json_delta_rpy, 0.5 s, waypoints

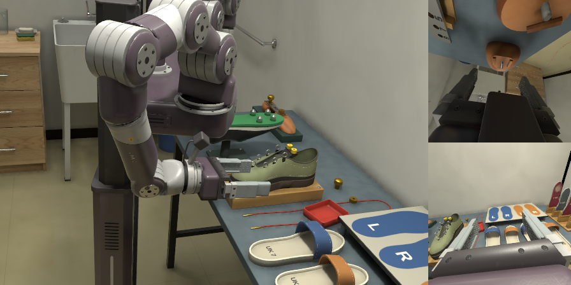R 171 -323 1081, 97 22 -7, 23 -97 8, 94. L 63 512 876, -33 56 -76, -87 -49 2, 94. Base. Camera -2 -1139 1563, 9 89 -44, 99 -5 10

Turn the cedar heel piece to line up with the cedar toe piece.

{"right": {"position": {"x": -0.2, "y": 0.6, "z": -0.8}, "rotation": {"roll": 0.0, "pitch": 0.1, "yaw": 0.0}}, "left": {"position": {"x": -5.0, "y": 8.1, "z": 30.9}, "rotation": {"roll": 0.0, "pitch": 0.1, "yaw": 0.1}}, "base": {"forward": -0.2, "left": 0.0, "turn_left": 0.0}}
